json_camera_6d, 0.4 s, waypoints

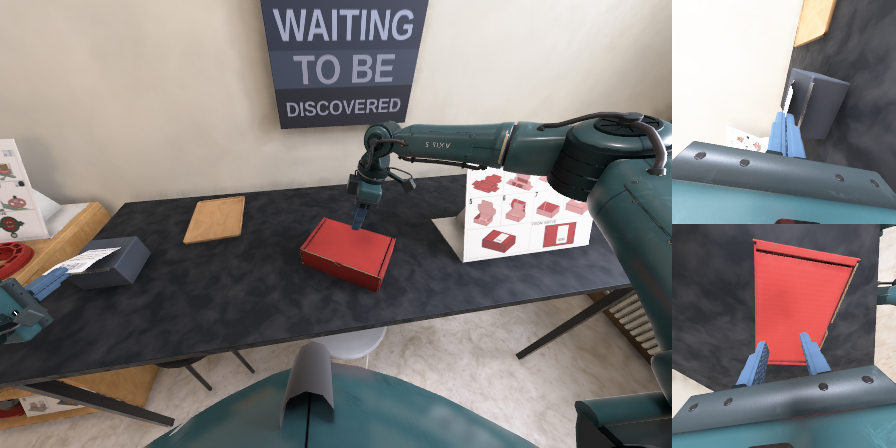R 52 -14 577, -20 74 64, -6 65 -76, 44. L -591 108 478, -13 -48 87, 2 87 49, 0. Base. Camera 517, 0 -74 -67
{"right": {"position": [0.052, -0.014, 0.577], "rotation": [0.978, 0.191, 0.084, -0.061, 0.648, -0.760], "gripper": 0.044}, "left": {"position": [-0.591, 0.108, 0.478], "rotation": [0.991, -0.081, 0.106, 0.019, 0.873, 0.487], "gripper": 0.000}, "base": [0.000, 0.000, 0.000]}

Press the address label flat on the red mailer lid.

{"right": {"position": [0.053, -0.014, 0.577], "rotation": [0.978, 0.193, 0.084, -0.063, 0.647, -0.760], "gripper": 0.044}, "left": {"position": [-0.552, 0.044, 0.418], "rotation": [0.988, 0.109, -0.108, -0.073, 0.953, 0.295], "gripper": 0.000}, "base": [0.000, 0.000, 0.000]}
